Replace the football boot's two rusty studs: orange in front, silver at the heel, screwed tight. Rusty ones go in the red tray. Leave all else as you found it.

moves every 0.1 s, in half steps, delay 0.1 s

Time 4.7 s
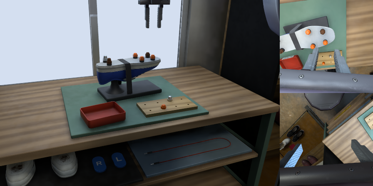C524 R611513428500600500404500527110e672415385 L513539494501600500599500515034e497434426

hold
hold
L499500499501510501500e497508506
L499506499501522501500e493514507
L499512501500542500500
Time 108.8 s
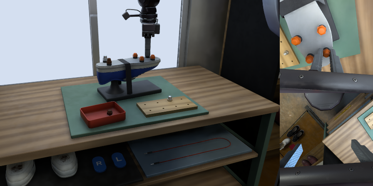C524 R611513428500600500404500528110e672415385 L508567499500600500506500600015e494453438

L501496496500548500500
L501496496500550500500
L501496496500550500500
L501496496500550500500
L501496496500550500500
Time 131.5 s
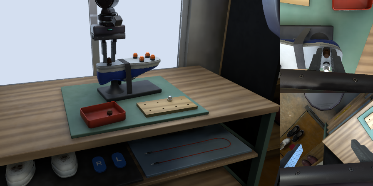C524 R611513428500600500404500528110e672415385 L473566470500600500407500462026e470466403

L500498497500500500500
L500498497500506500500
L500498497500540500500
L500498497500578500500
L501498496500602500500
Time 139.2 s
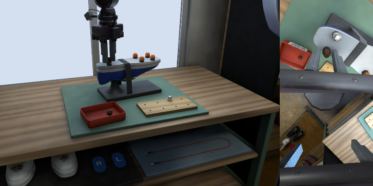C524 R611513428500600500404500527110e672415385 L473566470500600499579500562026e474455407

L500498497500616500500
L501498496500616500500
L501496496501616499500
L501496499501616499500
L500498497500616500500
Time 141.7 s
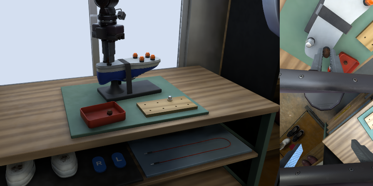C524 R611513428500600500404500528110e672415385 L472566470500600500592500462015e478449410

L501498496500384500500
L501498496500384500500
L501498496500382500500
L501498496500382500500
L503498497500384500500
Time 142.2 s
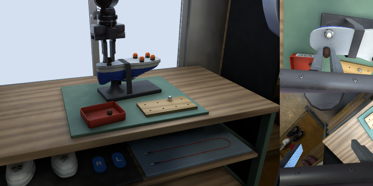C524 R611513428500600500404500528110e672415385 L472566470500600500582500558015e474455407

L503498497500384500500
L503498497500384500500
L501498496500384500500
L501498496500384500500
L501498496500384500500
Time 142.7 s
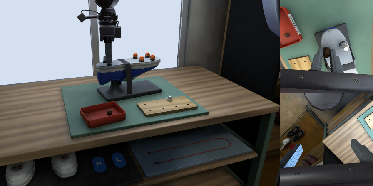C524 R611513428500600500404500527110e672415385 L472566470500600500473500596015e471461404

L503498497500384500500
L503498497500384500500
L503498497501384499500
L503498497501384499500
L503498497500390500500
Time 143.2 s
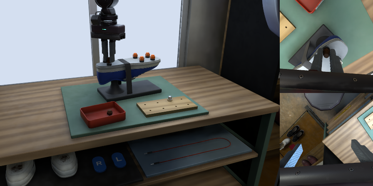C524 R611513428500600500404500527110e672415385 L472566470500600500402500518015e470465403

L503498497500404500511
L503498497500442500500
hold
hold
hold
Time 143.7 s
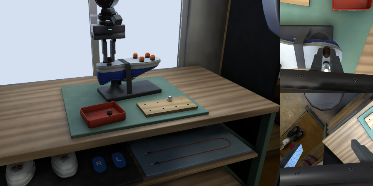C524 R611513428500600500404500527110e672415385 L472566470500600500408500462015e469466403

L500498497
L500498497500506500500
L500498497500540500500
L500498497501578499500
L500498497501602499500
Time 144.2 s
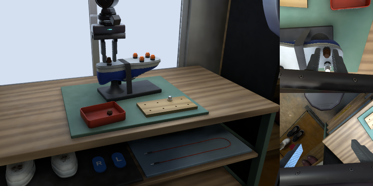C524 R611513428500600500404500528110e672415385 L472566471500600500401500483026e470465403

L501498496500612500500
L503496497501616501500
L503498497500616500500
L501498499500616500500
L500498497500616500500
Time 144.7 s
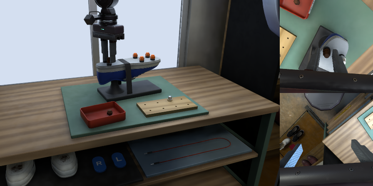C524 R611513428500600500404500527110e672415385 L473566470500600500430500571026e470463404

L501498496500616500500
L501498496500616500500
L500496497500616500500
L501498499501616499500
L500498497501616499500
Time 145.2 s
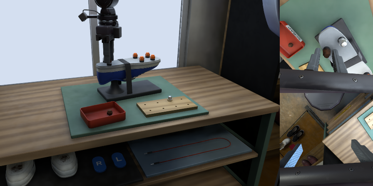C524 R611513428500600500404500527110e672415385 L472566470500600499534501594026e472459405

L501496496500616500500
L503496497501616501500
L503498497501616499500e518472519
L500498497500616500500
L500498497500616500500
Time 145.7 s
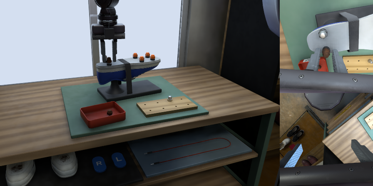C524 R611513428500600500404500527110e672415385 L472566470500600500600500500026e477450410

L501498499500616500500
L503498497501616499500
L501496496501616499500
L501496496500616500500
L500498497500608500500
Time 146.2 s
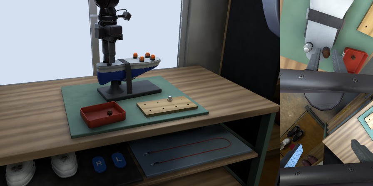C524 R611513428500600500404500528110e672415385 L473566470500600500553500415026e482444414

L501498499500594500474
L500498497500558500500
L500498497500524500500
hold
hold
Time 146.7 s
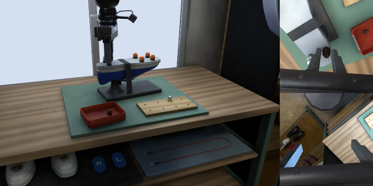C524 R611513428500600500404500528110e672415385 L472566470500600500486500401015e488439419

hold
hold
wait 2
L501496496500458500500
L501496496501414501500
L501496496501394501500
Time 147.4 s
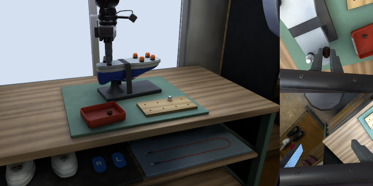C524 R611513429500600500404500528110e672415385 L472566470500600500519500402015e485441417

L501496496500388500500
L501496496500384500500
L501496496501384501500
L501498496501384501500
L501498496500384500500
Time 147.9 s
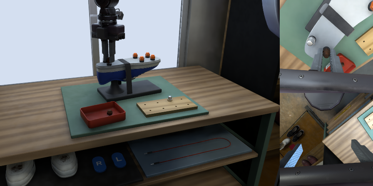C524 R611513428500600500404500528110e672415385 L472566470500600500592500462015e479447411

L501498496500384500500
L501498496500384500500
L501498496500384500500
L501498496499384501500
L501498496499384501500
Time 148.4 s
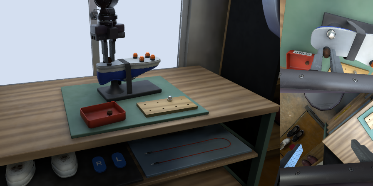C524 R611513428500600500404500527110e672415385 L472566470500600500567500574015e473457406

L503498497500382500500
L503498497500384500500
L501498496500384500500
L501498496500384500500
L503498497500384500500
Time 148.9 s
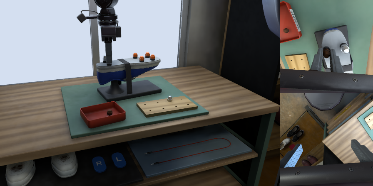C524 R611513428500600500404500527110e672415385 L472566470500600500463500593015e471462404

L503498497500384500500
L503498497500384500500
L503498497500384500500
L503498497500384500500
L503498497500390500500
